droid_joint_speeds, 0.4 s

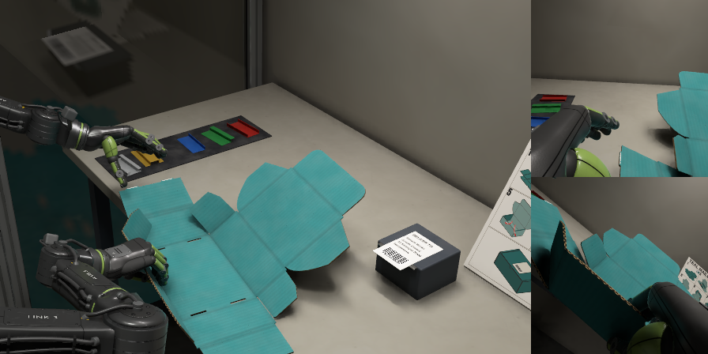R joints 78 27 -100 119 7 -88 98, 512 -36 19, 49 1 -87, 87 3 49, 0, tips 16 44 123, 21 57 124, 4 54 125, -12 52 121, -27 54 110. L joints 113 53 -130 96 22 -10 133, 630 204 117, 33 -66 -68, -94 -22 -25, 96, tips 16 12 123, 21 -105 124, 4 -106 126, -13 -107 121, -28 -104 102. Torso joints 292. Base. Camera -29 -1150 960, 51 70 -50, 81 -59 1

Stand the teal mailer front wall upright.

[0.18, -0.02, 0.26, -0.28, 1.00, 0.21, -0.37, 1.00, 0.000, 0.000, 0.000, 0.000, 0.000, 0.000, 0.000, 0.000, 0.000, 0.000, 0.000, 0.000, 0.000, 0.000, 0.000, 0.00, 0.00, 0.00, 0.00, 0.00, 0.00, 0.00, 0.00, 0.000, 0.000, 0.000, 0.000, 0.000, 0.000, 0.000, 0.000, 0.000, 0.000, 0.000, 0.000, 0.000, 0.000, 0.000, 0.000, 0.000, 0.000, 0.000]
